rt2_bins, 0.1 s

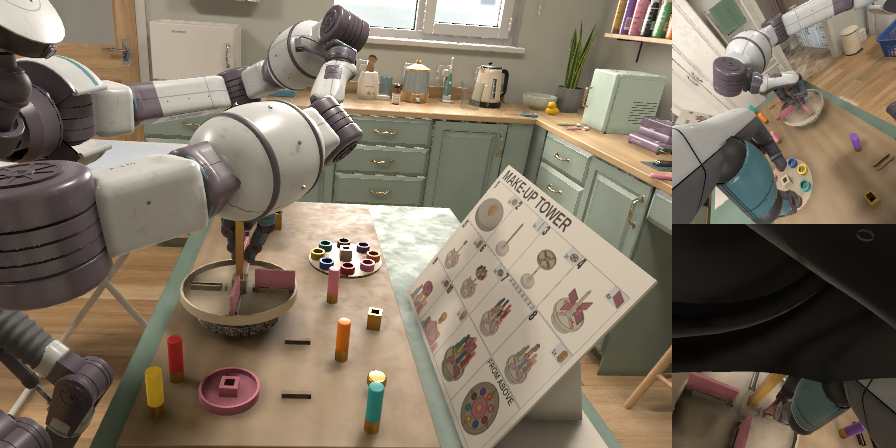R 596 2 947, -7 -1 -100, -99 -8 7, 0, tips 21 46 153, 25 66 155, 9 56 79. L 648 307 1070, 0 0 -100, -14 99 0, 19, tips 21 -30 153, 23 -86 155, 9 -54 92. Camera 907 -739 1343, -19 90 -39, 97 23 7

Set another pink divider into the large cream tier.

0 128 128 126 128 128 128 255 128 128 128 128 128 128 128 128 128 128 128 128 128 128 128 212 128 128 128 128 128 128 128 128 128
